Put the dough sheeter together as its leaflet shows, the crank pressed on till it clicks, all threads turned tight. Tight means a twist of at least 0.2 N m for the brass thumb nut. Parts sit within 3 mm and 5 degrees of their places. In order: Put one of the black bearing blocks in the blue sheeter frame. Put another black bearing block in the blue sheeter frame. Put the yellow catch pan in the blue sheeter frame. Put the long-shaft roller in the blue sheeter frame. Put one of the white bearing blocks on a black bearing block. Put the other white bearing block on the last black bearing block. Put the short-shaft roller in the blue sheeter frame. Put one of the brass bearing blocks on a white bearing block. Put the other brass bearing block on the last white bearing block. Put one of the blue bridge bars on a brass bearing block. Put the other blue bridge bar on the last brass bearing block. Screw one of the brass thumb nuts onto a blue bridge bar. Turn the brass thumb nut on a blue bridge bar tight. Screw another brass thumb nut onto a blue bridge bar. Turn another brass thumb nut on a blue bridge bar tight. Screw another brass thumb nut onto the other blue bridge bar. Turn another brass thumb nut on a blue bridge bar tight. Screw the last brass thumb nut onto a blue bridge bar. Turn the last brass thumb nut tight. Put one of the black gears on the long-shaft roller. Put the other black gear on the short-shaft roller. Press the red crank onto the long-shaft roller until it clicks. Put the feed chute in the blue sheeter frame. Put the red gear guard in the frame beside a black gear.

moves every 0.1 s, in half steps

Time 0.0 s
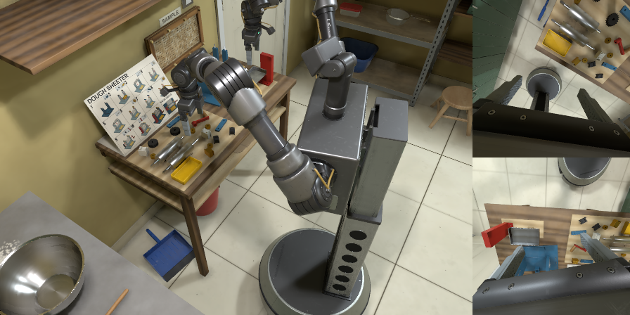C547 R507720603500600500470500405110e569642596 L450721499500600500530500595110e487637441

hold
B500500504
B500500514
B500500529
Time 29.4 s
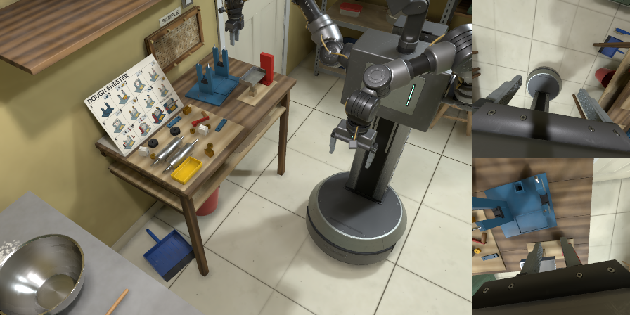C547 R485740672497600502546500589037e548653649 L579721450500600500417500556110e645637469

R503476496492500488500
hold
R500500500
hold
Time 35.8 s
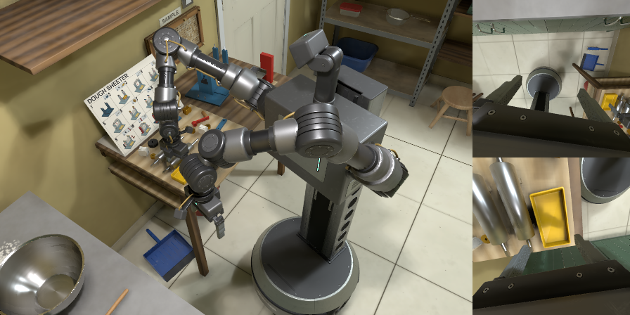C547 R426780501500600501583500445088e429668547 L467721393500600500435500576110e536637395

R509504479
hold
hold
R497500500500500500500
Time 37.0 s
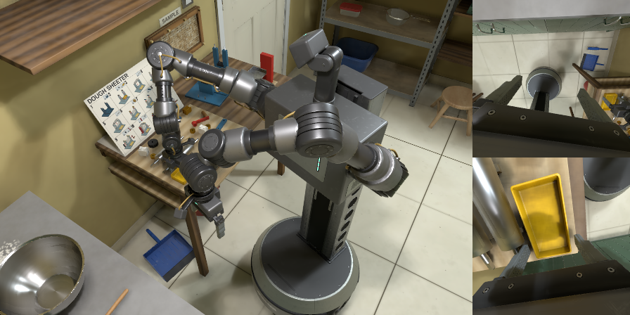C547 R426794499500600500583500444088e424676539 L467721393500600500435500576110e536637395

R500524500
hold
hold
R500500500500500500460
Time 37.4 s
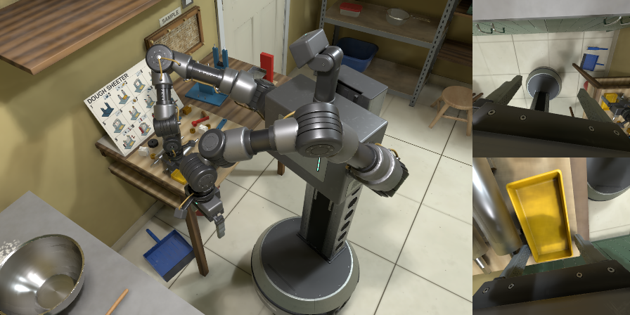C547 R426796499500600500583500444088e423678538 L468721393500600500435500576110e536637395

R500500500500500500460
R500500500500500500460
R501500502500500500460
R501500502500500500490
R500500500500500500490
R500500500500500500490
hold
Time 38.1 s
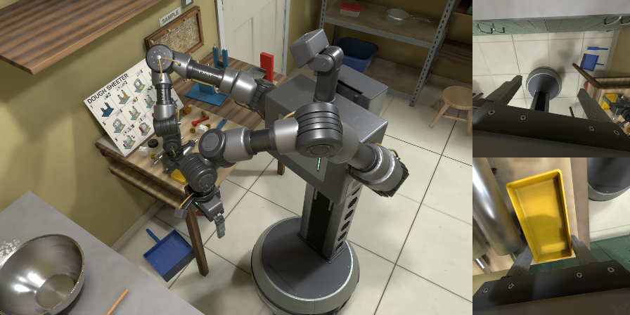C547 R426796499500600500583500444071e423678538 L468721393500600500435500576110e536637395

hold
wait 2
R500472500
R501444504
R501428526
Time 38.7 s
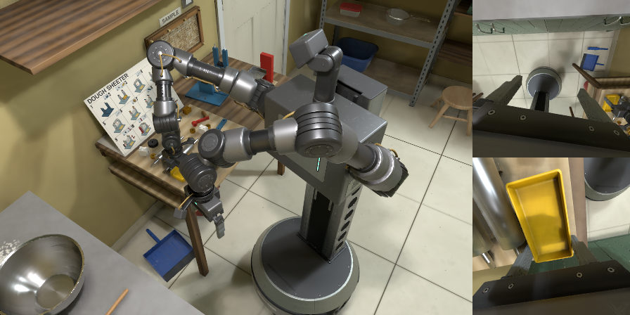C547 R425790500500600500583500444071e425674541 L467721393500600500435500576110e536637395

R501430554
R500454589500498500500
R499478616
R501494622502498499500e563528624
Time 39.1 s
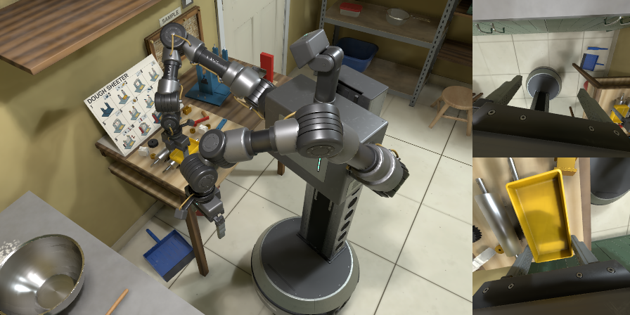C547 R425780516500600499583500445071e436673565 L468721393500600500435500576110e536637395

R503498615503498500500e566504593
R508498611503496500500e568480568
R516498615e572464554
R523498620503498500500
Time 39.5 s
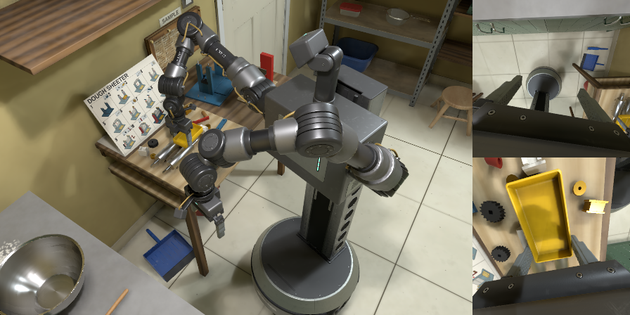C547 R427780540500600499585499447071e450670582 L467721393500600500435500576110e536637395

R532500625503498500500
R540500628
R550500628500498500500
R556500625500496500500
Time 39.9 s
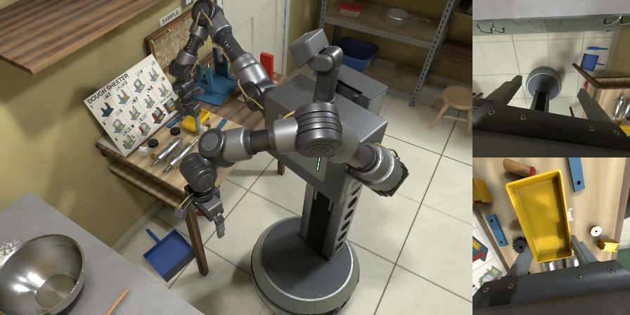C547 R434780566500600499585500448071e466661588 L467721394500600500435500576110e536637395

R562502623
R565504620502498499500
R568504621502498499500
R571504621502496499500
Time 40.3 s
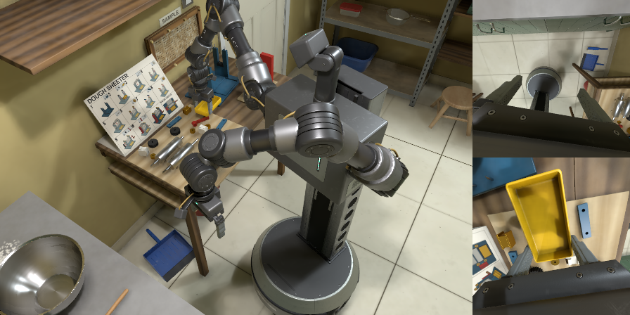C547 R448781592500600499587500450071e480657593 L467721393500600500435500576110e536637395

R573504617
R573504614
R574504615503498500500
R573504614502496499500
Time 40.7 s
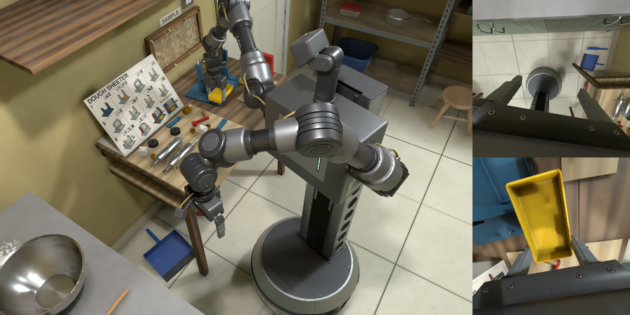C547 R463782617500600500588500452071e490658597 L468721393500600500435500576110e536637395

R572504612500496500500
R564502603
R552502579
R535502554502498499500
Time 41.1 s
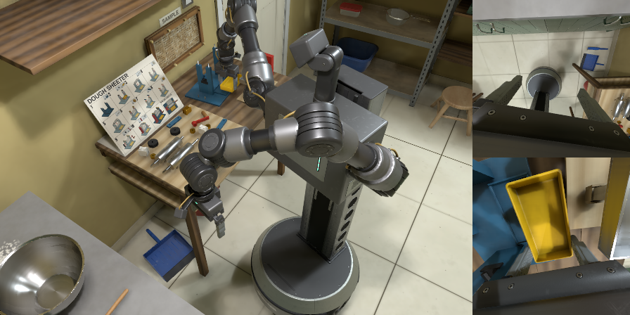C547 R476783638499600499589500453071e497663601 L468721394500600500435500576110e536637395

R518500527
hold
hold
hold
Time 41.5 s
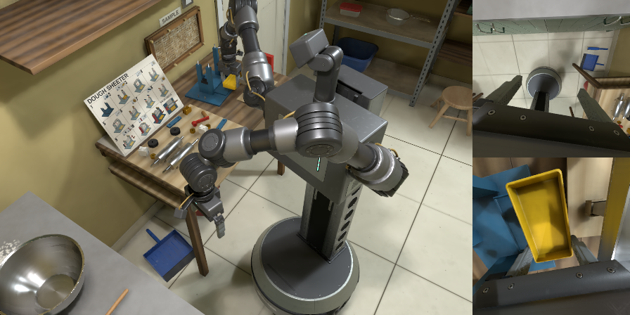C547 R478783641500600500589500454071e497664602 L467721393500600500435500576110e536637395

hold
hold
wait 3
R482508507
R463516515
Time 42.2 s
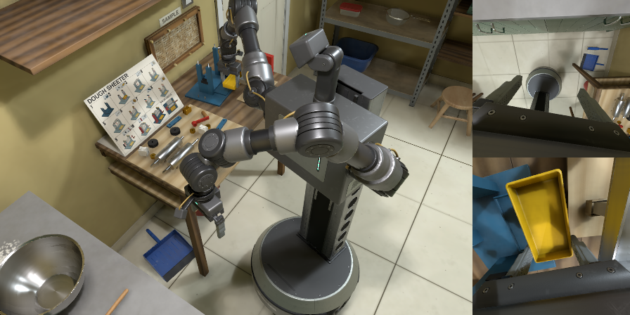C547 R477784642500600500589500454071e496665602 L468721393500600500435500576110e536637395

R450524521
R448524523
R457524521
R470520515
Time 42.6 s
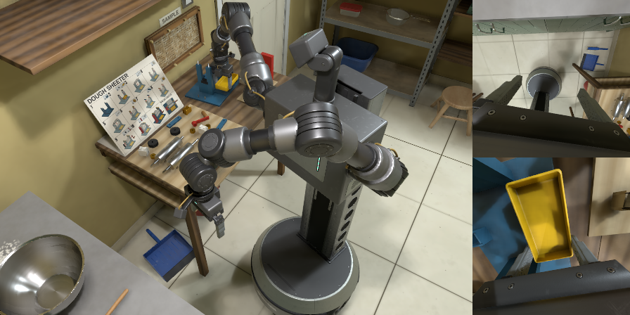C547 R467789646500600499589499454071e490673604 L467721394500600500435500576110e536637395

R485520507
R494520502
R498520501
R500518500
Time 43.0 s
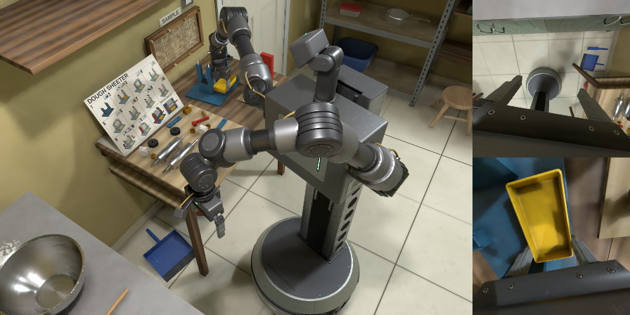C547 R464793647500600499589500454071e488677606 L468721393500600500435500576110e536637395

R502512499
hold
hold
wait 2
R499500498500502500513
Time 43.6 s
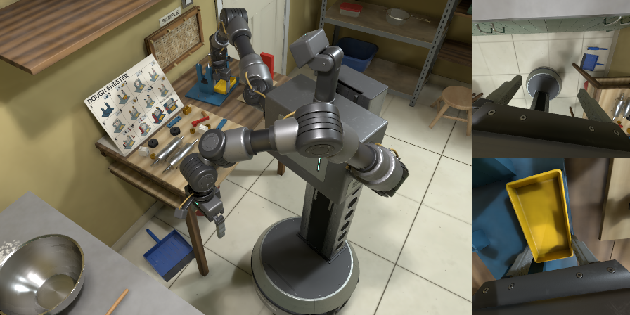C547 R465795647500600500589500454071e487678606 L468721393500600500435500576110e536637395

hold
hold
hold
R501484502
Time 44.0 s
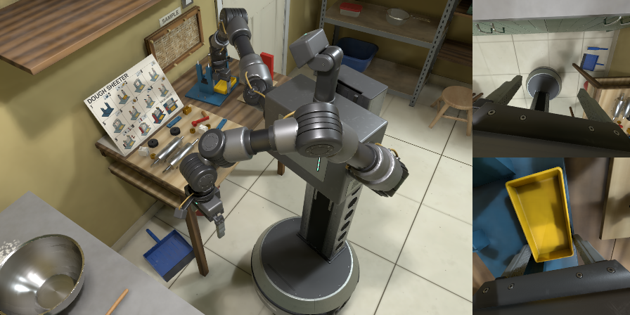C547 R464795647500600500589500454084e487678606 L467721393500600500435500576110e536637395

R503456500
R503420500
R502388499
R500368497500498500500
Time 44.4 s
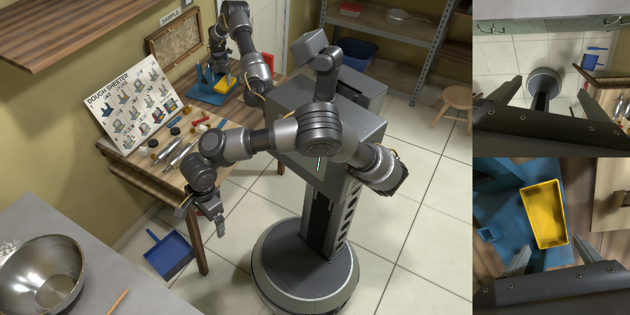C547 R465780647500600500589500454084e490667602 L467721394500600500435500576110e536637395

R500362497
R499366498
R500368500
R500386500
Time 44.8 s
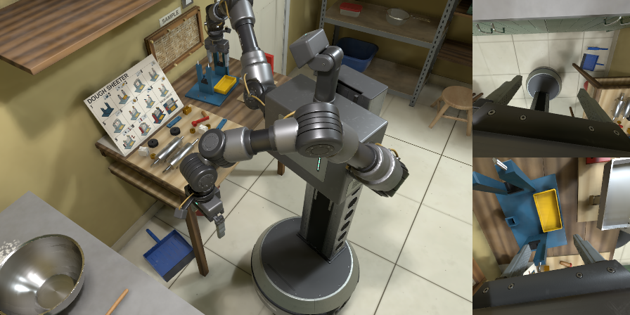C547 R465751647500600500589500454084e493650592 L468721393500600500435500576110e536637395

R500414500
R500450500
R501480502
hold
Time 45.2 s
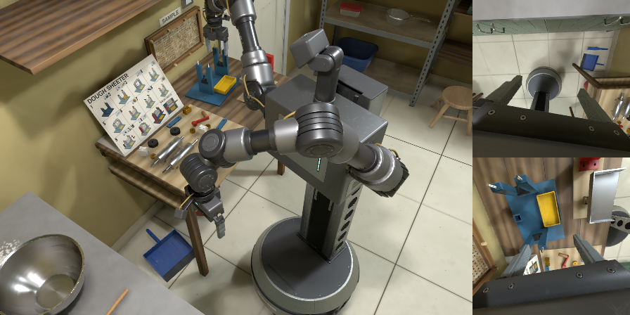C547 R465739647500600500589500454084e493644587 L468721393500600500435500576110e536637395

hold
R500500500
B500500499
B500500489
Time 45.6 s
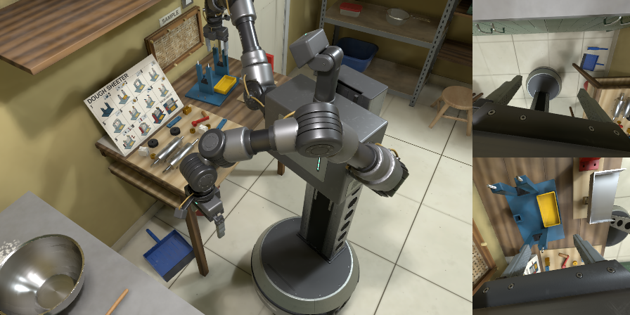C547 R465739647500600500589500454084e493644588 L467721394500600500435500576110e536637395

B500500472
R503502503 B500500459
R504502504 L500498506 B500500458
B500500471
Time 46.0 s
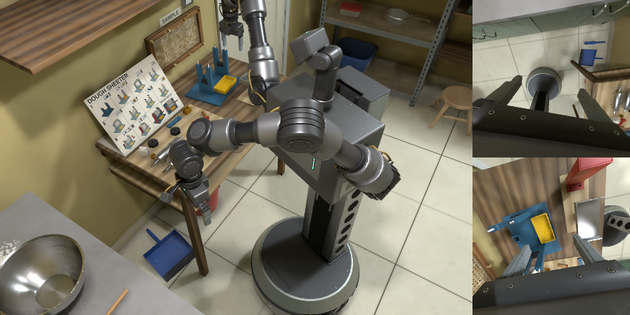C547 R485739658500600500583500444084e505644595 L458721406500600500444500583110e527637399

B500500488
R495496493 L500502492
hold
hold
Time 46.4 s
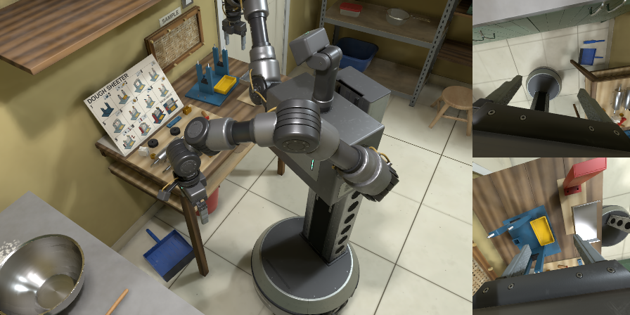C547 R486739658500600500583500444084e507644596 L457721406500600500445500584110e526637400

hold
L503498503
hold
hold
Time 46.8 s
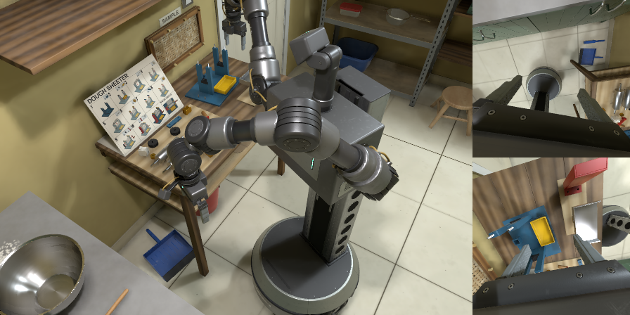C547 R486739658500600500583500444084e507644596 L458721407500600500445500584110e526637399

hold
L500500500
R500500500500500500475
R483504492
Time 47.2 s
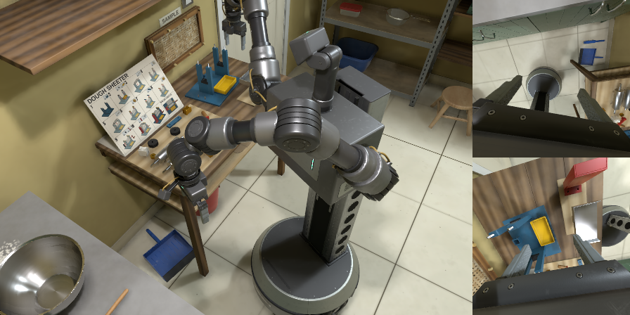C547 R486739658500600500583500444075e507644596 L457721407500600500445500584110e526637399

R459508479
R430514463
R406518452
R393522442
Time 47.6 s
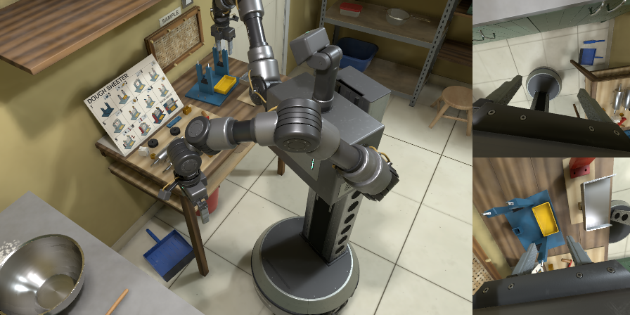C547 R470742650500600500583500444059e502644595 L457721406500600500445500584110e526637399

R391526435
R397528429
R402528421
R410530412
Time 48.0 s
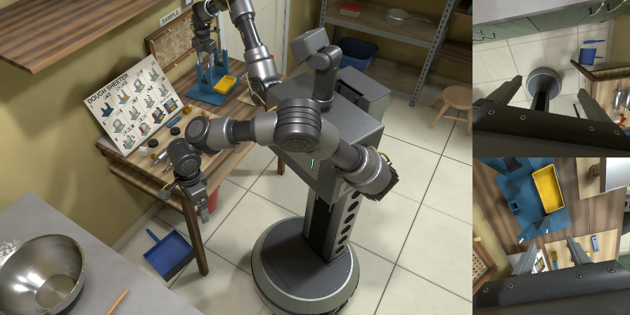C547 R448748634500600500583500444059e491645593 L457721407500600500445500584110e526637399

R417532404e454502482
R428532398
R436532392
R447534386
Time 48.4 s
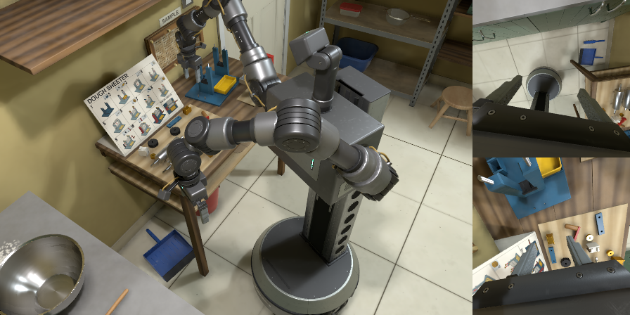C547 R433756612500600500583500444059e482646589 L457721406500600500445500584110e526637399

R458536383
R468536381
R478536376e460508482
R485534377e458508478
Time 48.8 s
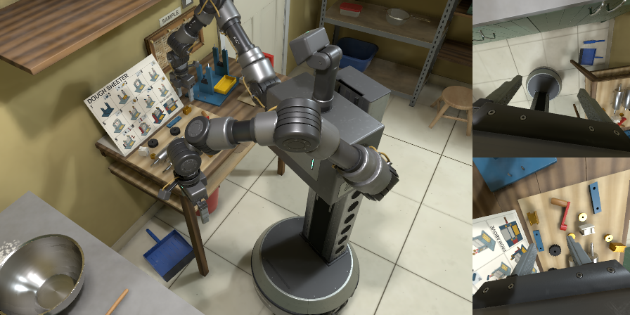C547 R427763587500600500583500443059e474647586 L457721407500600500445500584110e526637399

R490534372
R493536374
R495536376
R495536376e435524459
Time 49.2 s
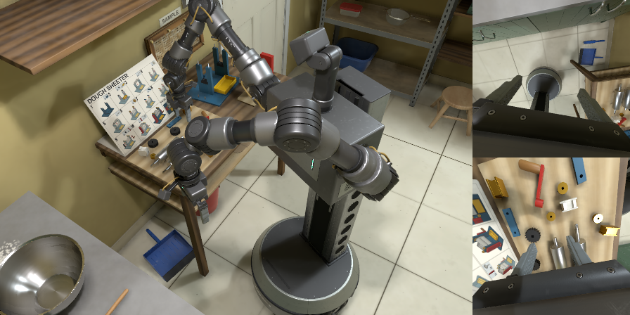C547 R426771560500600500582500443059e463651580 L457721407500600500445500584110e526637399

R496534374e428522445
R496532377e428522434
R495532381e432522424
R497528402
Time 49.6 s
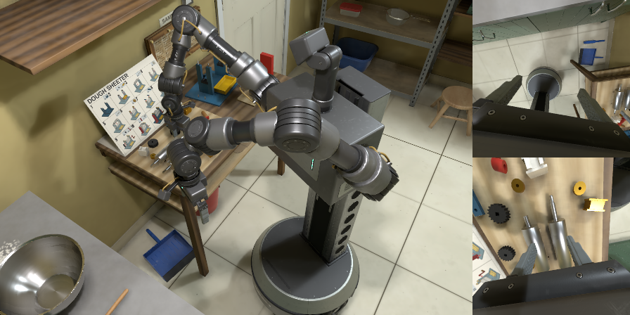C547 R425778536500600501582500443059e447656566 L457721406500600500445500584110e526637399

R497520429
R498510460
hold
R500498497
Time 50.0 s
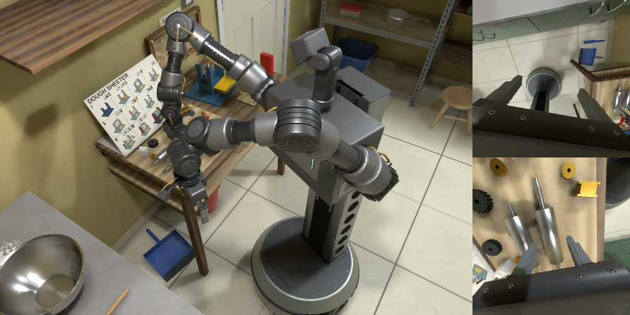C547 R425780528500600500582500443059e442658558 L457721406500600500445500584110e526637399

hold
hold
R499518501
R497538503
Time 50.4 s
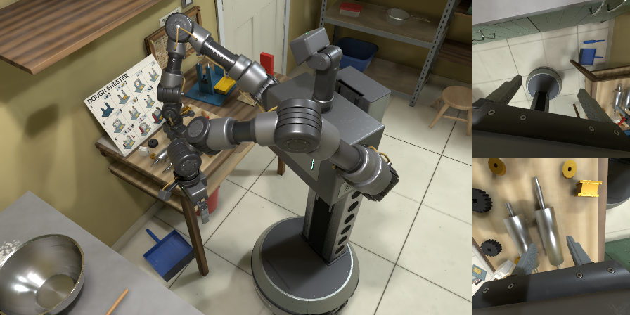C547 R425782528500600500583500444059e441659558 L458721406500600500445500584110e526637399

R497550503
R497552500
R497546500
R499538501
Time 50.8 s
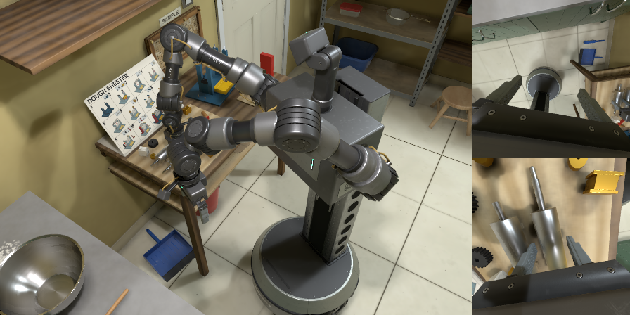C547 R424793529501600500582500443059e436667557 L457721406500600500445500584110e526637399

R501522501
R500508500
hold
R501500499501500501460
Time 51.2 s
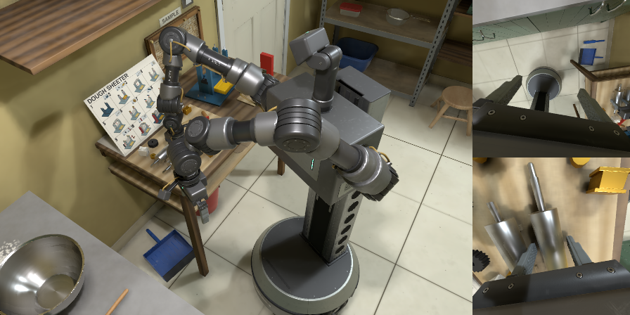C547 R424795529500600500582500443059e435670556 L457721406500600500445500584110e526637399

R501500499501500501460
R500498500500500500460
R500498500500500500460
R499498501500500500490
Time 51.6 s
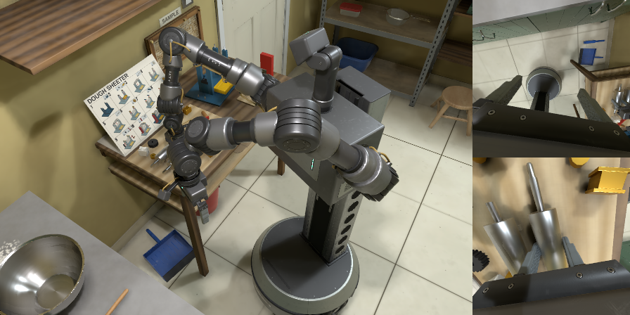C547 R424795529500600500583500444043e435670556 L457721406500600500445500584110e526637399

R499498501500500500490
R499498501500500500490
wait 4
R499472501
R499444504
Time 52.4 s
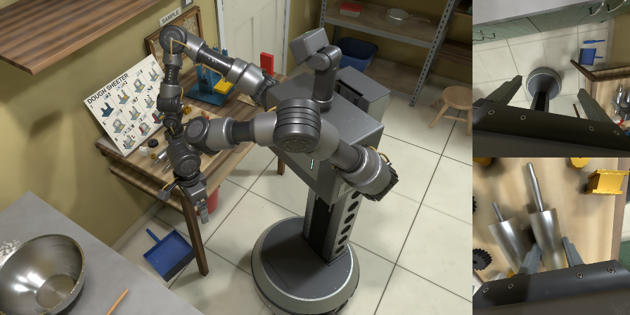C547 R424792529500600500583500444043e435669557 L457721407500600500445500584110e526637399

R503420514e543436524
R513410533500498500500e558432540
R518414566e575440566
R525426597500498500500e588452581
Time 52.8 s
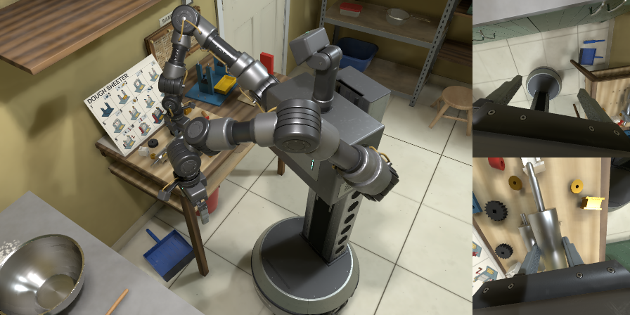C547 R426775539500600500583500444043e447656566 L457721406500600500445500584110e526637399

R527436612500498500500e597458581
R529440616500496500500e599460567
R529440619e600458554
R530438618501498501500e596460537
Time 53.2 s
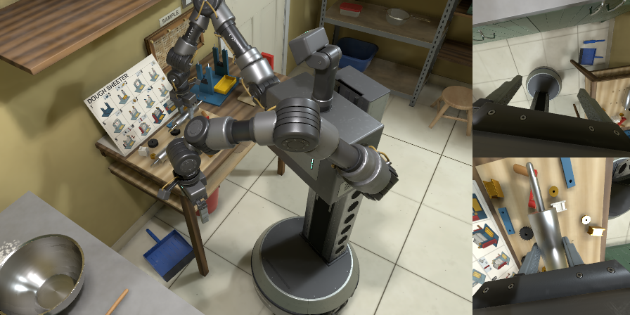C547 R432763563500600499584499446043e468647581 L457721407500600500445500584110e526637399

R530436618501498501500e592462524
R529438619501496501500e589476527
R528440621e582488532
R529444622501498499500e570488521
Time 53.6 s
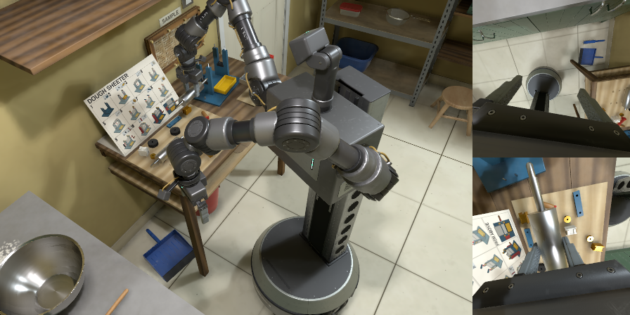C547 R438752588500600499586500448043e487642588 L457721407500600500445500584110e526637399

R531448623501498499500e553486508
R529452625501498501500e540488501
R528456623501496501500
R531462626
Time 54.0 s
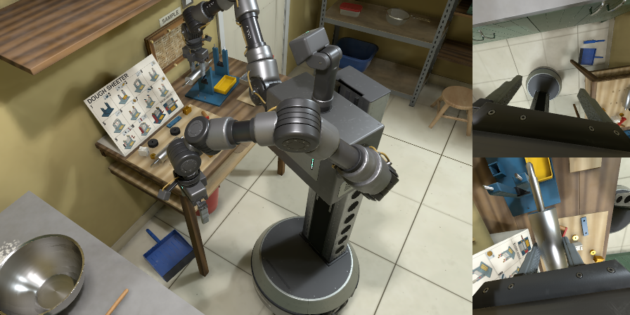C547 R444743614500600499587499451043e496640590 L457721406500600500445500584110e526637399

R532472627503498500500
R531480629501498501500
R531488629501496501500
R530494628503496500500
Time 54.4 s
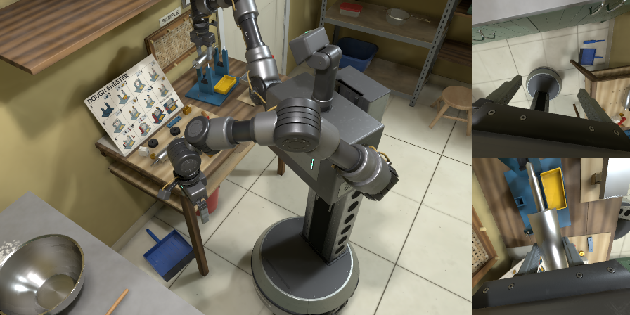C547 R450741642500600499588500453043e495645594 L457721407500600500445500584110e526637399

R529502622
R527508612503498500500
R522510591
R515508563501498501500
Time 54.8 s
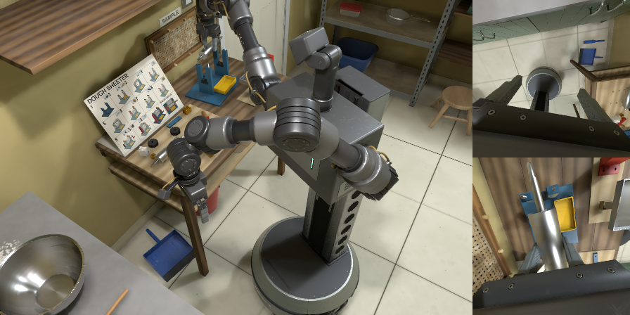C547 R455743663500600499589500454043e489657601 L457721407500600500445500584110e526637399

R508500532
hold
hold
hold
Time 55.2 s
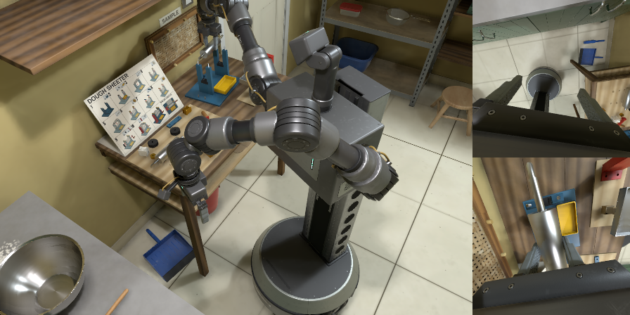C547 R456744666500600500589500455043e488661603 L457721407500600500445500584110e526637399

hold
R501496499
R501498499
R501514496501500499500
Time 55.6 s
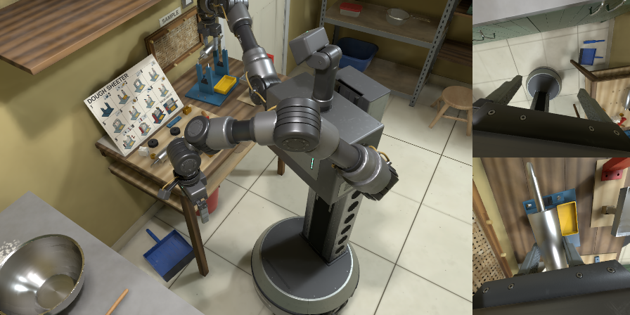C547 R456745666500600500589500455043e488661603 L457721407500600500445500584110e526637399

R503530494
R503534494
R503524497
R501520499
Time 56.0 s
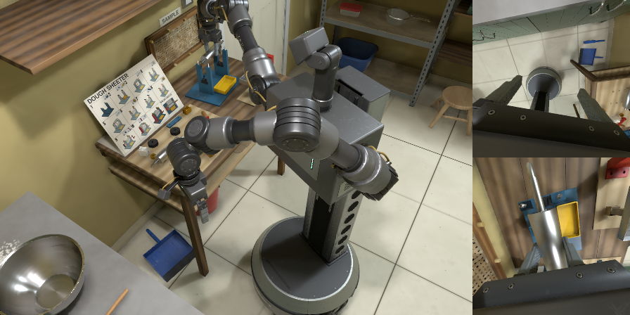C547 R456752666500600500589500455043e488664605 L457721407500600500445500584110e526637399

R501524496
R501540496
R500556497
R500564500
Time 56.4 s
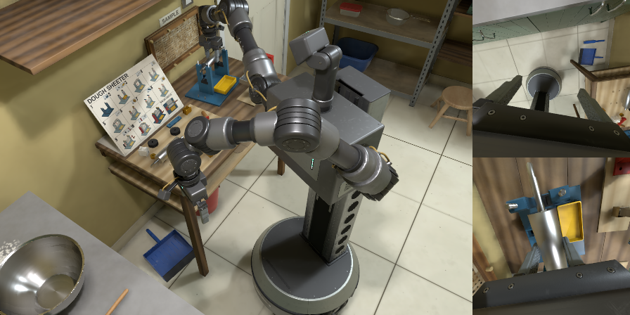C547 R456763665500600500589500455043e488669607 L457721407500600500445500584110e526637399

R501564499
R503556497
R503544497
R501530499
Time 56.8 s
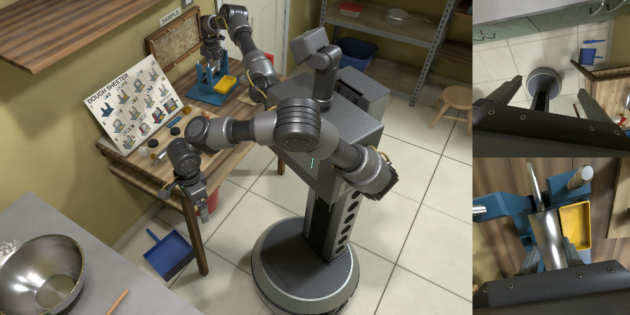C547 R456776665500600500589500455043e487677610 L457721407500600500445500584110e526637399

R501518499
R501506499
hold
hold
hold
